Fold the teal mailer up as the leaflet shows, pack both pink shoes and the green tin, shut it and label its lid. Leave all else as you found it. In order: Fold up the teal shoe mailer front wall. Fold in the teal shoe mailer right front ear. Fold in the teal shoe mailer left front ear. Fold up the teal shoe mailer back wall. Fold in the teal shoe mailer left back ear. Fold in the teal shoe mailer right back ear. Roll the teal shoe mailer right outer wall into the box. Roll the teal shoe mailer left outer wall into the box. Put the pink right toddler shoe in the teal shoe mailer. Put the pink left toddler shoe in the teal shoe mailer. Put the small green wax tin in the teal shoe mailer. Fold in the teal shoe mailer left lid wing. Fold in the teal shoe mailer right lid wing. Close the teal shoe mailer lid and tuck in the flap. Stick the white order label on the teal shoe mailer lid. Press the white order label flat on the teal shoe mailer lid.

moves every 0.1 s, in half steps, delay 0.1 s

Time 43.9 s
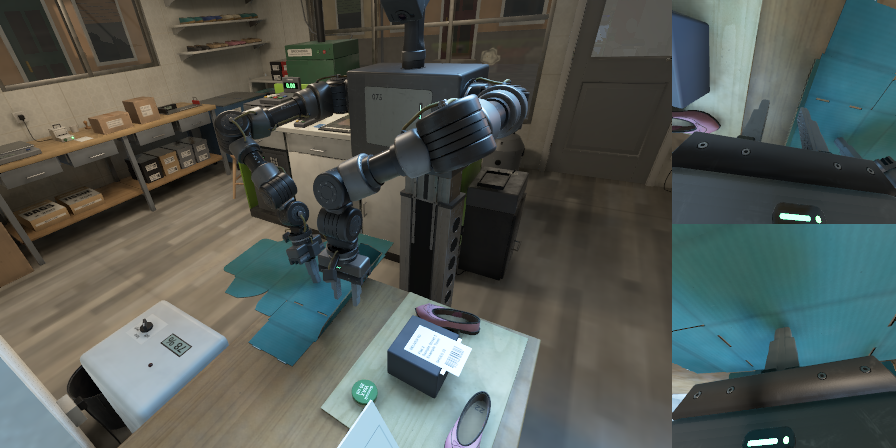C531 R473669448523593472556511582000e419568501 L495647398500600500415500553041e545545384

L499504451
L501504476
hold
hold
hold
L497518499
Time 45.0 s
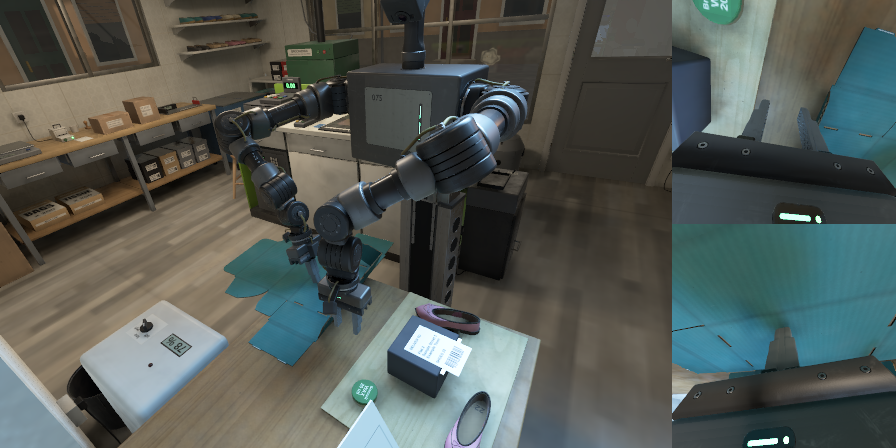C531 R473669448523593472556511582000e419568501 L493661391500600500416500554044e542557385

L453524534
L451508549
L462500563
L480500568500500500494e469500525
L499500568500500500500e482494517
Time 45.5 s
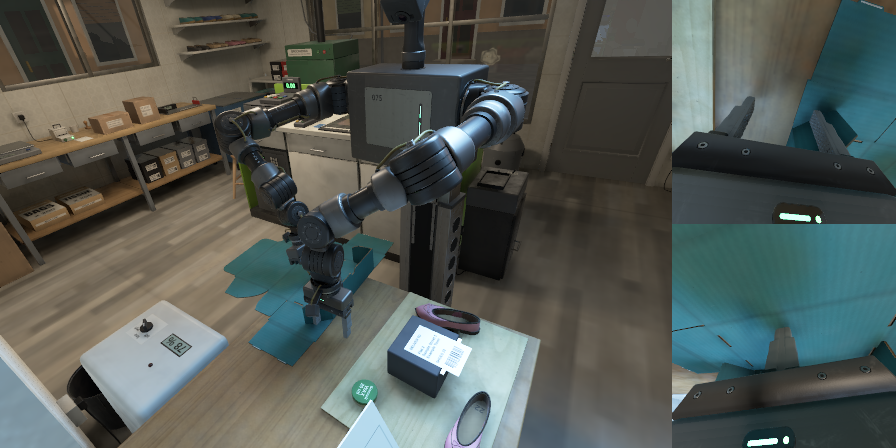C531 R473669448523593472556511582000e419568501 L483666403500600500416500554078e532561394

L515500562500500500473
L526500555
L529502548500500500460
L526502536500500500461
L519500526
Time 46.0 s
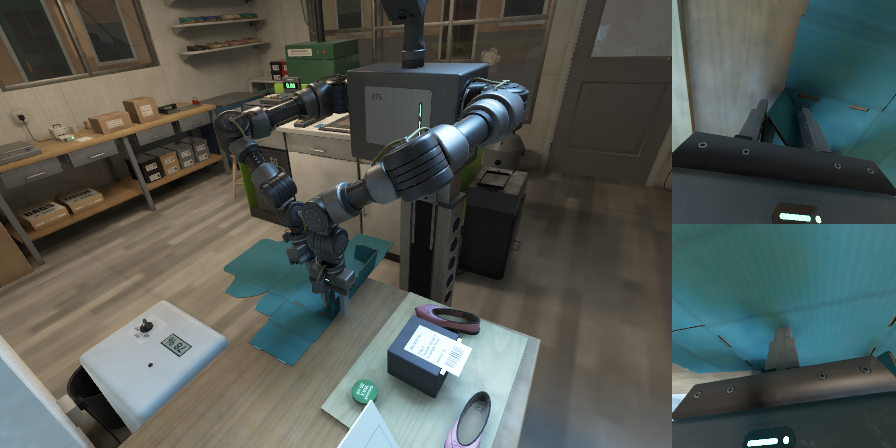C531 R473669448523593472556511582000e419568501 L488666418499600499415500553030e532561394

L512500514
L503500505502500499524
hold
hold
hold
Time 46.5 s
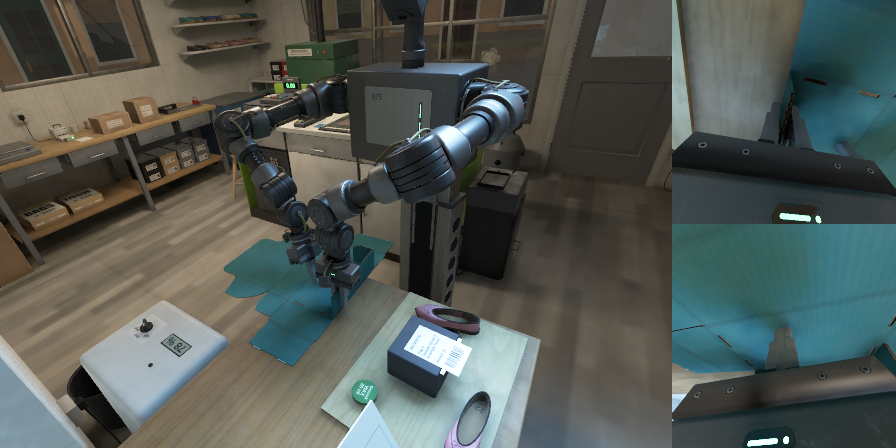C531 R473669448523593472556511582000e419568501 L490666421500600500415500553012e532561393

hold
hold
hold
L502502499500500500497
hold
